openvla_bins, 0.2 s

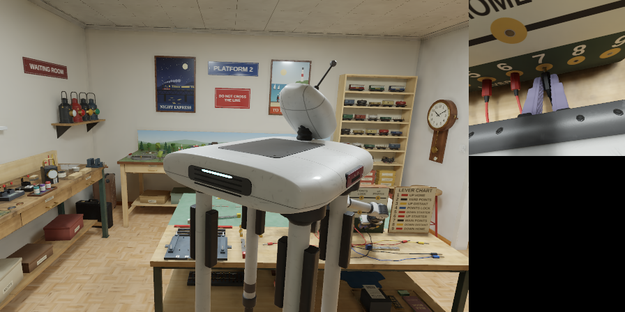R 770 422 1607, -3 57 82, 100 2 3, 14. Base. Camera 766, 3 -98 -20

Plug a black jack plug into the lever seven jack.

128 127 134 128 128 128 0 128 128 128
